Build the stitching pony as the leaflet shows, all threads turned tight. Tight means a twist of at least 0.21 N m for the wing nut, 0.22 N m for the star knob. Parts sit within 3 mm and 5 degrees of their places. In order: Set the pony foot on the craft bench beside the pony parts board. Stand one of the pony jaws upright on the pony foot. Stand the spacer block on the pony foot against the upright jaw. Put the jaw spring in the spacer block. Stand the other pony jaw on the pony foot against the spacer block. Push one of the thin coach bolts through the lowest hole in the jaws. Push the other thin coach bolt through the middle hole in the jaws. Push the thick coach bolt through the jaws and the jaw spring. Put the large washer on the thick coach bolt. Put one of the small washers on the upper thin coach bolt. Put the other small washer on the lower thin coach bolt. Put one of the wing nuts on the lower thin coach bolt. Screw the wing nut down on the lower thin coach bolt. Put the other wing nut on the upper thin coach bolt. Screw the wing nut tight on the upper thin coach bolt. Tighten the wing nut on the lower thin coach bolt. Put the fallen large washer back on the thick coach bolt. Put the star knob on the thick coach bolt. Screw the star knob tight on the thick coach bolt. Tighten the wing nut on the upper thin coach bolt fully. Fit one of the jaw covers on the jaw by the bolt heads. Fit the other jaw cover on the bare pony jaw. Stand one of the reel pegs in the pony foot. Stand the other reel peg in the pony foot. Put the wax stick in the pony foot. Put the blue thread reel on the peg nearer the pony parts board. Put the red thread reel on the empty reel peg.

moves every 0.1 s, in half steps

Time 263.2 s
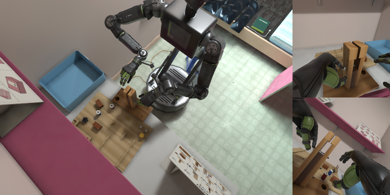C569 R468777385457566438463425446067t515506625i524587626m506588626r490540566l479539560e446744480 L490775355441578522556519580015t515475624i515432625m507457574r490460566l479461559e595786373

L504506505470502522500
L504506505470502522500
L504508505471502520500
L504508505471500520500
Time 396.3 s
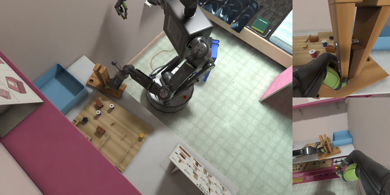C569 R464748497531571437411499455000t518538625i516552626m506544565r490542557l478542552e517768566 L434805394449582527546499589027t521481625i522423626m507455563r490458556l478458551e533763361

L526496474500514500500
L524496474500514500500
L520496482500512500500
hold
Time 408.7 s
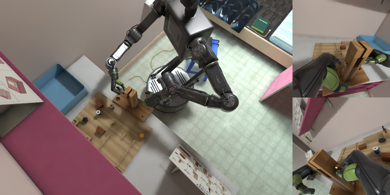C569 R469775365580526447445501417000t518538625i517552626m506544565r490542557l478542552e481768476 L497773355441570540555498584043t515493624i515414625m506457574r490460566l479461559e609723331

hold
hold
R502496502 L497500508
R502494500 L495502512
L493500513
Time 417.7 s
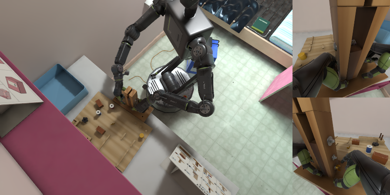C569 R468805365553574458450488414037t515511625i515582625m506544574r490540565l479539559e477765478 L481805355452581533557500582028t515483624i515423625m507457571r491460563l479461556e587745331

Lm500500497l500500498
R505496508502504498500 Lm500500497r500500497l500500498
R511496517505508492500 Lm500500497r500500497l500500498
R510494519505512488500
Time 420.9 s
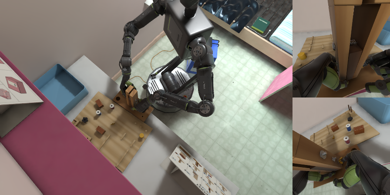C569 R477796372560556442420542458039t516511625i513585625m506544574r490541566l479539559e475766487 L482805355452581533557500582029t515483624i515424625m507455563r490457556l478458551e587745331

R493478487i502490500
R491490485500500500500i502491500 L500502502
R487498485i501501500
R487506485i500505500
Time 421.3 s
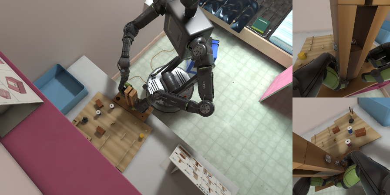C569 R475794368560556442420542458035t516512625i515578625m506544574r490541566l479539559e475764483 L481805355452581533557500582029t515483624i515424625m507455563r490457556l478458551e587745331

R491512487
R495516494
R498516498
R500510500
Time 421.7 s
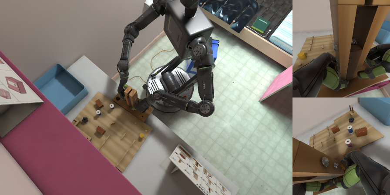C569 R474798367560556442420542458036t516512625i515581625m506544574r490541566l479539559e476765481 L481805355452581533557500582029t515484624i515424625m507455563r490457556l478458551e587745331

hold
Ri500501500
hold
R502500504
R503508506500502500500
R505516510500504498500
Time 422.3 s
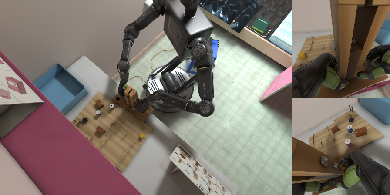C569 R474799367559556442419542458036t516512625i516581625m506544574r490541566l479539559e476765481 L481805355452581533557500582029t515484624i515424625m507455563r490457556l478458551e587745331

R509518515i499502500
R511514517
R512508519
R514502521i498499500
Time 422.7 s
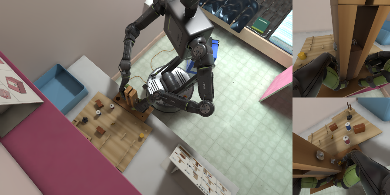C569 R476802370559555441419542459038t516512625i516584625m506544574r490541566l479539559e477768484 L481805355452581533557500582029t515484624i515424625m507455563r490457556l478458551e587745331

R514494521
R512488519i498496500
R509480513i499495500
R505476508
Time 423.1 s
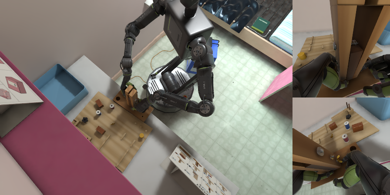C569 R478800373559556441419543460039t516511625i513586625m506544574r490541566l479539559e477769488 L481805355452581533557500582029t515484624i515424625m507455563r490457556l478458551e587745331

R502474502i501494501
R500474498i502493501
R497474492
R493478487i503494500
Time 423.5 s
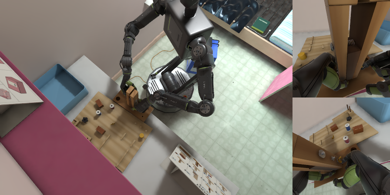C569 R478796372559555441419543460037t516511625i513582626m506544574r490541566l479539559e476767487 L482805355452581533557500582029t515484624i515424625m507455563r490457556l478458551e587745331

R489486485e494482481
R489492485i503496499
R489498485
R489504485
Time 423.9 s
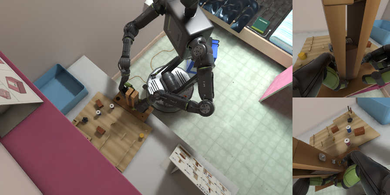C569 R475795369559556441419543460036t515512625i515580625m506544574r490541566l479539559e475764484 L482805355452581533557500582029t515484624i515424625m507455563r490457556l478458551e587745331

R493510487i502498500
R494518496i500501500
R498522502i499503501
R502522504i499504500
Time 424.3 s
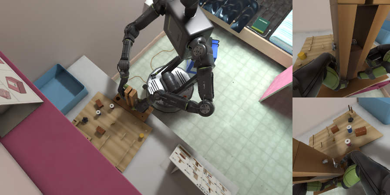C569 R474798367559555441419543459035t516512625i516579625m506544574r490541566l479539559e476765482 L481805355452581533557500582029t515484625i515424625m507455563r490457556l478458551e587745331

R505518508
R509512513
R513508517
R512504519
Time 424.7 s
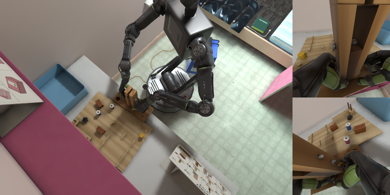C569 R476801369559555441419543459037t516512625i516583625m506544574r490541566l479539559e477767484 L481805355452581533557500582029t515484625i515424625m507455563r490457556l478458551e587745331

R512500521i499498500
R514494521
R512486519i498496501
R509482515i498494501
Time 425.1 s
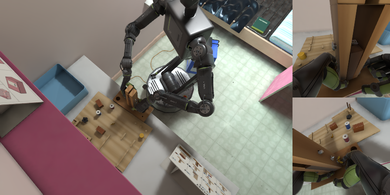C569 R478800372559555441419543459039t516511625i515587625m506544574r490541566l479539559e477769487 L481805355452581533557500582029t515484625i515424625m507455563r490457556l478458551e587745331

R505476508t499500500i499493500
R502474502i500492500
R498474496i502491500
R497476492i502492500
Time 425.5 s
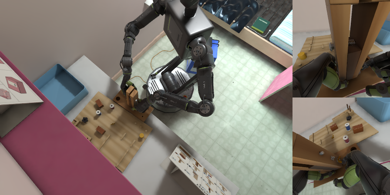C569 R478796373559555441419543460038t515511625i513583626m506544574r490541566l479539559e476767487 L482805355452581533557500582029t515484624i515424625m507455563r490457556l478458551e587745331

R491480487
R489484485i502494499
R489492483i503496499
R491502485
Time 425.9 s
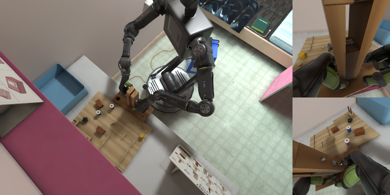C569 R476794369559555441419543459035t515511625i515579625m506544574r490541566l479539559e476765484 L482805355452581533557500582029t515484624i515424625m507455563r490457556l478458551e587745331

R491510487i501499500
R491516491i499504501
R496518498
R500520502i499503500e500502498
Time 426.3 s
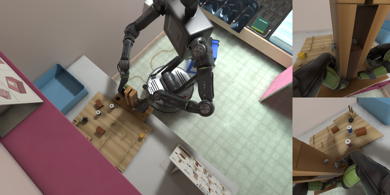C569 R474797367559555441419543459036t515512625i515580626m506544574r490541566l479539559e477765481 L481805355452581533557500582029t515484625i515424625m507455563r490457556l478458551e587745331

R503520506
R505518510i500501500
R511512515
R512510519
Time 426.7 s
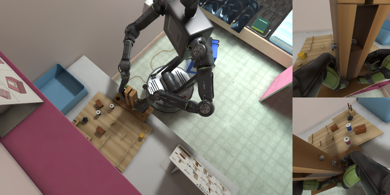C569 R475801368559555441419542459037t515512625i515582625m506544574r490541566l479539559e477767483 L481805355452581533557500582029t515484625i515424625m507455563r490457556l478458551e587745331

R514506521502500500500
R514498521
R512488519
R509486515i499496500
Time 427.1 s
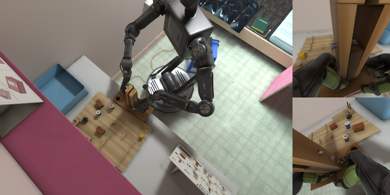C569 R478801372559556441419543459039t515512625i515586626m506544574r490541566l479539559e477768487 L481805355452581533557500582030t515484625i515424625m507455563r490457556l478458551e587745331

R507488511i499494500
Ri500493500
hold
Ri501493500
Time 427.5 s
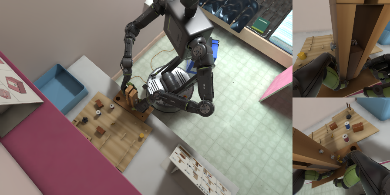C569 R479800373559556442419543460038t515511625i514584625m506544574r490541566l479539559e477768488 L481805355452581533557500582030t515484625i515424625m507455563r490457556l478458551e587745331

Ri501493500
R500496502
R488502505i501493499
R475504508
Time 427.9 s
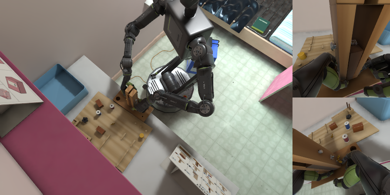C569 R478800373559556442419543460036t515511625i515580625m506544574r490541566l479539559e476768488 L481805355452581533557500582029t515484625i515424625m507455563r490457556l478458551e587745331

R468482497
R474456480i500500501
R494460471i500504501
R516484477i500505501
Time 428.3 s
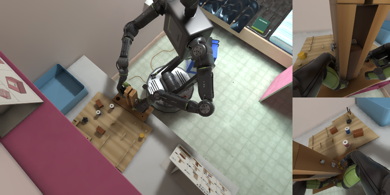C569 R473795369559556441419543459035t515512625i515578625m506544574r490541566l479539559e475765484 L481805355452581533557500582030t515484625i515424625m507455563r490457556l478458551e587745331

R517496489
R508498497
R502498502
hold
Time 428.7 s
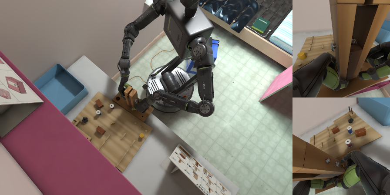C569 R475795368559556441419543460037t515512625i515582626m506544574r490541566l479539559e476765482 L481805355452581533557500582029t515484625i515424625m507455563r490457556l478458551e587745331

hold
R500504500
R498510498
R498514498
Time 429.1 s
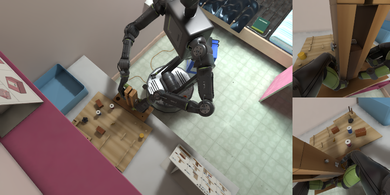C569 R474796367559556441419542460036t515512625i516580626m506544574r490541566l479539559e476765482 L481805355452581533557500582029t515484625i515424625m507455563r490457556l478458551e587745331

R500516498
R502516500
R504516502i499503500e500500500
R505516506
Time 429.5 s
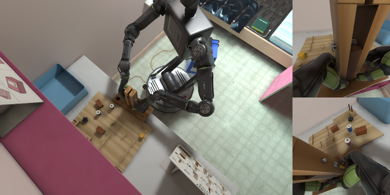C569 R475799367559556441419542459036t515512625i516581626m506544574r490541566l479539559e477766481 L481805355452581533557500582029t515484625i515424625m507455563r490457556l478458551e587745331

R505512510i499503499
R505508508
Ri498502499
hold
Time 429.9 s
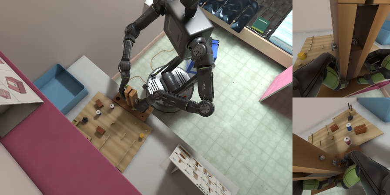C569 R475801368559556441419542459038t515511625i515584625m506544574r490541566l479539559e477766482 L481805355452581533557500582030t515484625i515424625m507455563r490457556l478458551e587745331

hold
Ri499499501
R493498507
R479492516
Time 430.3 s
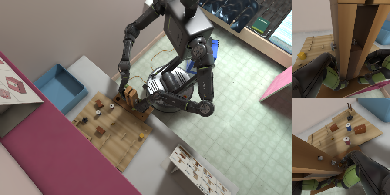C569 R474801368559556442419543459038t515511625i514584626m506544574r490541566l479539559e477766483 L481805355452581533557500582030t515484625i515424625m507455563r490457556l478458551e587745331

R482482527i499498500
R509468537i500498500
R530468531i501499500
R534480507
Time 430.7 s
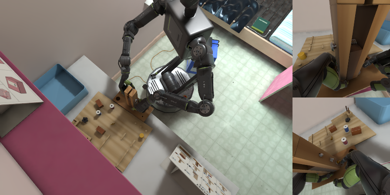C569 R476796374559556441419543460037t515511625i514582626m506544574r490541566l479539559e474766489 L481805355452581533557500582029t515484625i515424625m507455563r490457556l478458551e587745331

R527494492
R517498493
R504498500
hold
hold
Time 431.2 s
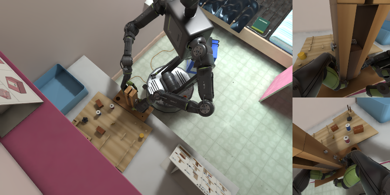C569 R479796373559556442419543460037t515511625i515582626m506544574r490541566l479539559e475767487 L481805355452581533557500582030t515484625i515424625m507455563r490457556l478458551e587745331

hold
R496494496
R493490491
R491490487
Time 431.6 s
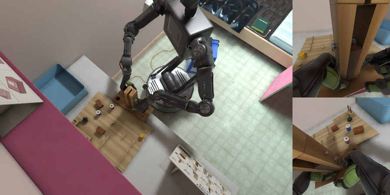C569 R478795371559556442419543460036t515511625i514580626m506544574r490541566l479539559e475766486 L481805355452581533557500582029t515484625i515424625m507455563r490457556l478458551e587745331

R491490487
R491494487
R491500487i501503500
R491504487
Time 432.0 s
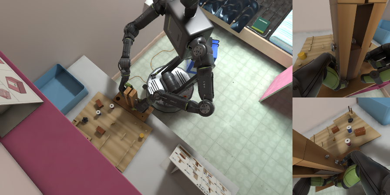C569 R476795368559556442419543460035t515511625i515578625m506544574r490541566l479539559e475765483 L481805355452581533557500582030t515484625i515424625m507455563r490457556l478458551e587745331

R493508489i501505500
R495512494i501506500
R496516496i501507500
R500518500i500509500
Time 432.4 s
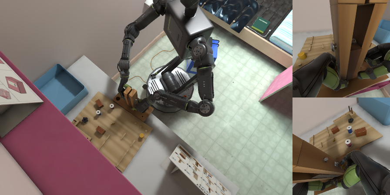C569 R474797367559556441419542459034t515512625i516576625m506544574r490541566l479539559e476765481 L481805355452581533557500582029t515484625i515424625m507455563r490457556l478458551e587745331

R504520502i500511500
Ri499511500
R502508504i498508500
Ri498503500
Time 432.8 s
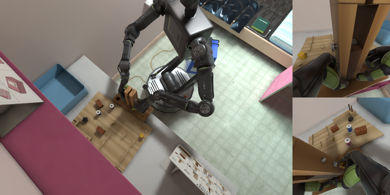C569 R474799367559556441419543460040t515512625i515588625m506544574r490541566l479539559e477766481 L481805355452581533557500582029t515484625i515424625m507455563r490457556l478458551e587745331

Ri499499500
Ri499497500
R504500504i500496500
R504504504i500495501
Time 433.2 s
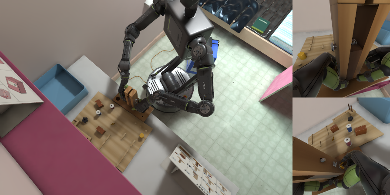C569 R475800367559556441419543460040t515511625i515588625m506544574r490541566l479539559e477766481 L481805355452581533557500582029t515484625i515424625m507455563r490457556l478458551e587745331

R505506506i500494501
R505506506i500493500
R505502506i500492500 Lt499488498
Ri500492500
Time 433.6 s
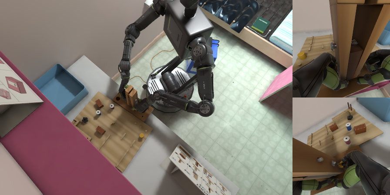C569 R475801368559556441419543460038t515511625i515584625m506544574r490541566l479539559e477767482 L481805355452581533557500582030t515484624i515424625m507455563r490457556l478458551e587745331

Ri500493500
Ri500493500
Ri500496500
R496496504i500502500
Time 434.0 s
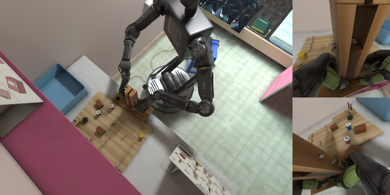C569 R476801368559556442419543460035t515512625i514578626m506544574r490541566l479539559e477767482 L481805355452581533557500582029t515484624i515424625m507455563r490457556l478458551e587745331

R485492513e489490509
R480484524i501503500
R497472534
R522464530i500501500
